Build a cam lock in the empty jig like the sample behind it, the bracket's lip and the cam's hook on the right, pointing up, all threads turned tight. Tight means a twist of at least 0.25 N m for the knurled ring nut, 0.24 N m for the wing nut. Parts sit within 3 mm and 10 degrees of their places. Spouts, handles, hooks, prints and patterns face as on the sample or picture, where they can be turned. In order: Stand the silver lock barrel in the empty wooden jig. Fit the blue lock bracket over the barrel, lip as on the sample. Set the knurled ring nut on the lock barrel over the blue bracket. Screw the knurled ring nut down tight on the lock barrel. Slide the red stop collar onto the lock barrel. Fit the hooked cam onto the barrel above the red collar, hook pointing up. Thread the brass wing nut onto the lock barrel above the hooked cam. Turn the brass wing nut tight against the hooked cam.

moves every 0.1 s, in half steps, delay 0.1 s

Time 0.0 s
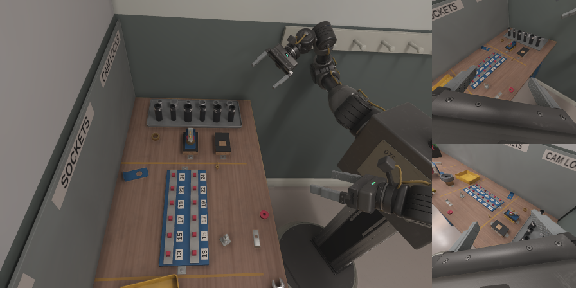C549 R555648470427543447432464564110e637670519 L577639346435550557575531558110e626618247

hold
B505500499
B516500495
B532500490
B547499484
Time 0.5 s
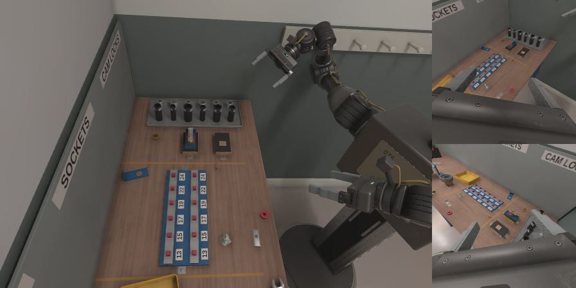C549 R554648469426543447433464565110e635670518 L575638345435550558575532558110e624618246

B556499482
B560499481
B558499483
B549499484
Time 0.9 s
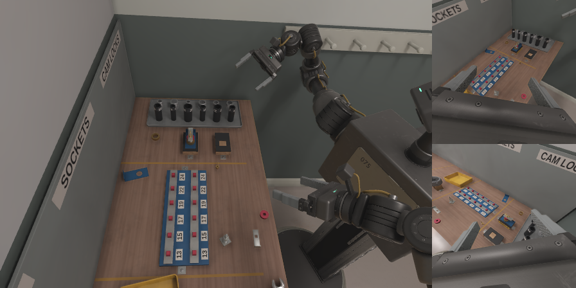C549 R536649465424544451436464568110e623670511 L551639340438550561578531554110e598618240

B536499489
B521500494
hold
hold
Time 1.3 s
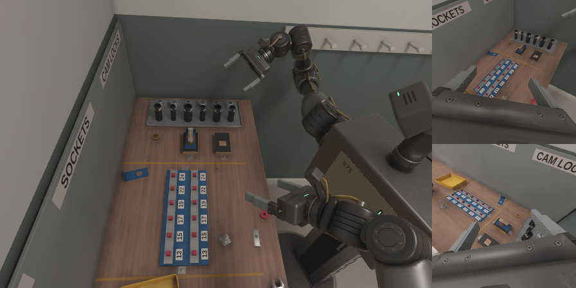C549 R526649464423544454438464570110e613670506 L537640338440550563580531551110e579618236

hold
hold
hold
hold
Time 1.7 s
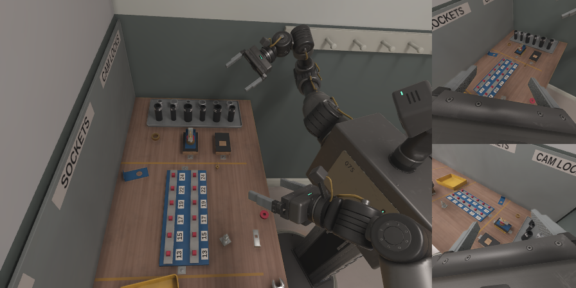C549 R528648464423543454438464570110e613670506 L539639339440550563580531552110e579618236

hold
hold
hold
hold
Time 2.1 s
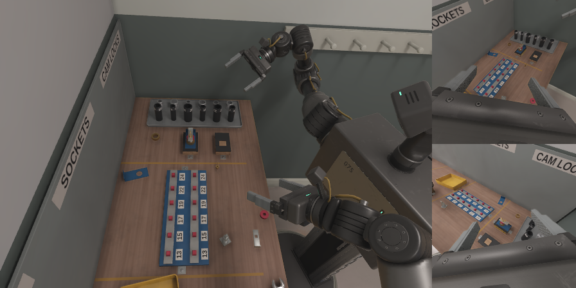C549 R528648464423543454438464570110e613670506 L539639338440550563580531552110e579618236

hold
R489500488498498496460e501484503 L499500494
R474500474495498492460e493464507 L500498488500498500500
R453502448492496483460e480434513 L502498482
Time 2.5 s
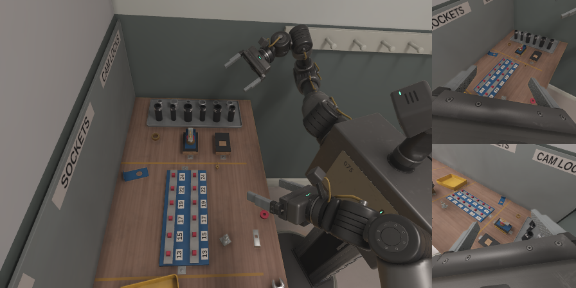C549 R526648463424544453437466570109e613669506 L539639338440550563580531552110e579618236

R433504423490494475460e451408516 L500500481497498501500
R421510398489494469460 L499500480497498501500
R416516383490494465470 L498500477497496501500
R423522373492496464500 L500498471497494501500
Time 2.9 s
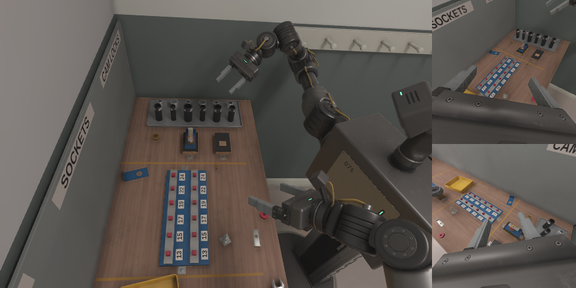C549 R515649449432552448431479569051e604654509 L539639334439550561579532552110e581618234

R498504513498500499500 L497500522500502500500
R497506515498500499500
R495506511 L495502530
hold
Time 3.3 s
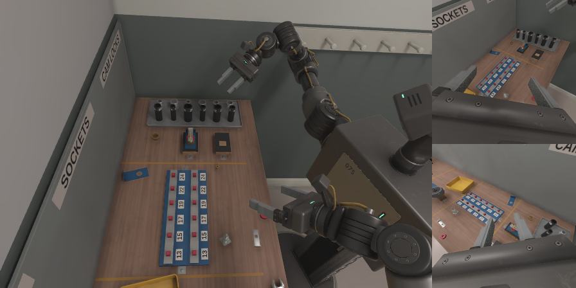C549 R516649449432552448431479569043e603654509 L539639334439550562579532552110e581618234

hold
R497508512 L496504514
R497520512e500514500 L496516514e499512502
R497536512e502530501 L497534512e499530502
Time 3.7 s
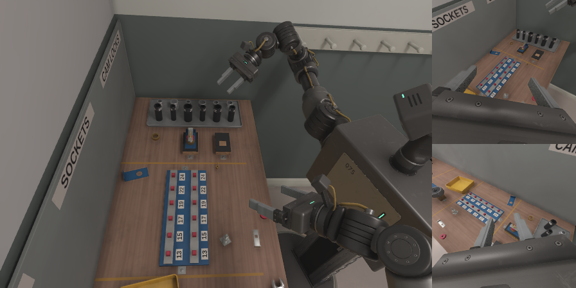C549 R516649448432552448431479569043e603654509 L539639333439550562579532553110e581618234

R497556512e506546499 L498552511e497548501
R499550502e506546499 L499550502e499548502
R502546494e503546499 L502548494e499546502
R503540492e500544500 L503542492e502542501
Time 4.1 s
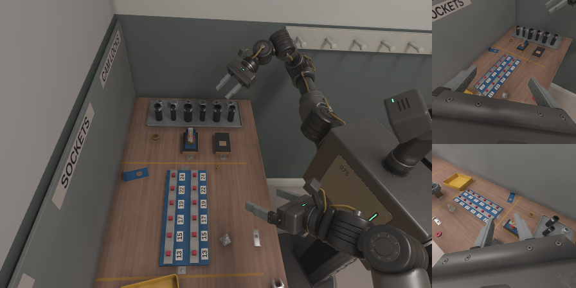C549 R515658451432552448431480569043e604660509 L539648336439551561579532552110e580625233

R500540500e498544499 L501540498e502542501
R499542504e497544501 L499540504e502542501
R499538504e494542501 L499536504e502538504
R501522498e493530500 L500522500e503526502
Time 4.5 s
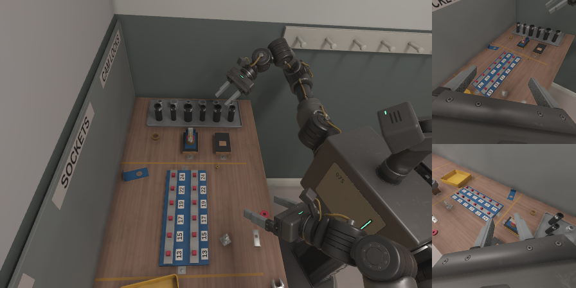C549 R515666450432552448431480569043e604669509 L539656335439550561579532552110e580633233

L501506496500500500500e502510504
hold
hold
hold
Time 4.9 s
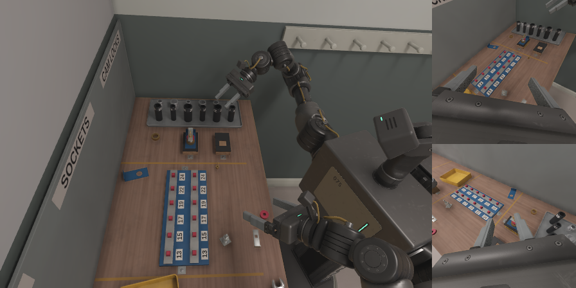C549 R515668450432552448431480569043e603672509 L539657335439551561579532552110e581637234

hold
R492504487498500496500 L499502494500498500500
R482506469494498491500 L499502487
R467514438489496483500 L497500483498496499500
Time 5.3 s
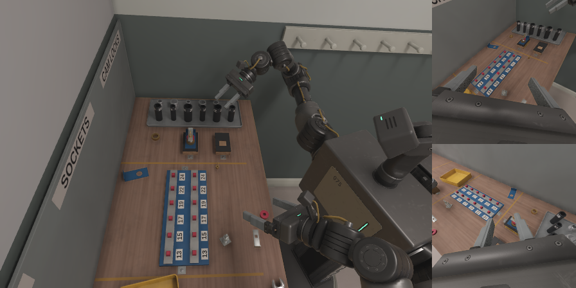C549 R514668449433553447431481569043e603672509 L539658335439551561579532553110e581637234

R455520411488494475500 L493500481499496497500
R451528384486492467500 L492502476498494496500
R452530368486492462500 L490504467498494496500
R461532362491494463500 L490502460498492496500
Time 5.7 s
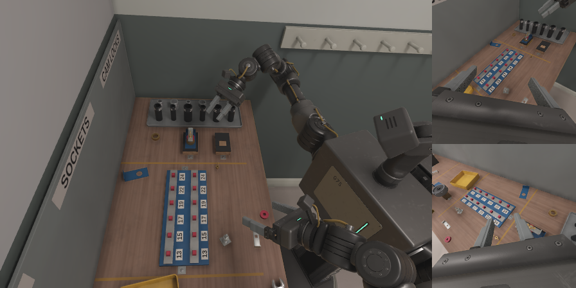C549 R506672432445558440426499567043e586667508 L538658331438552558578531555110e582637232

R472532357495496463500 L491502456498490496500
R482536356500498464500 L493502452496488495500
R492538356502498463500e343480404 L491502451496488495500
R502542355507500464500e357468397 L493502452497488493500
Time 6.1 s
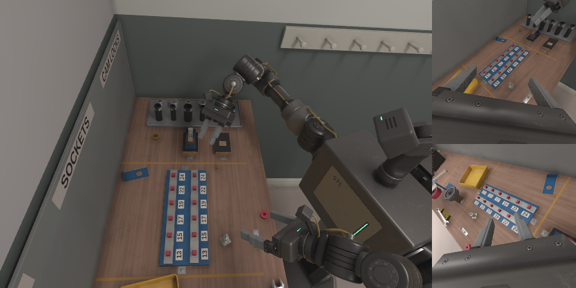C549 R501679405462568437427519565043e556663497 L536659323436555553575530559110e586637228

R511544359512504467500e376448390 L494502451497490493500e534488477
R522548361517506470500e393430382 L497502450497490493500e541480474
R532552363521508471500e410414372 L497502450497490493500e540482476
R542556370524512475500e424402357 L499502458498490496500
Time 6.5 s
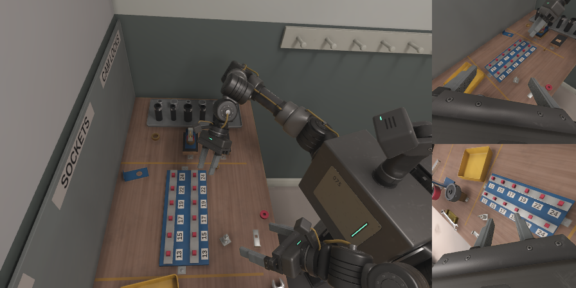C549 R503688379477580444433529569043e531655477 L535659314435559548572528564110e592635224

R548562376528514480500e433406336 L498504467498492496500
R555568383530518486500e445408314 L500502474499494497500
R561574389534520491500e462410291 L500502478499494497500
R561574404535522501500e485420285 L501502479499496497500
